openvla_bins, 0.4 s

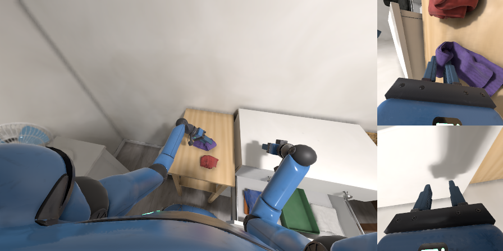R 430 117 669, 12 5 99, -98 -16 13, 44. L 134 112 830, 78 54 32, -54 31 78, 21. Base. Head 11 52. Camera 1054, 0 -62 -78

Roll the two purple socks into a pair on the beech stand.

128 128 128 128 128 128 118 122 125 125 143 95 146 95 128 128 128 128 128
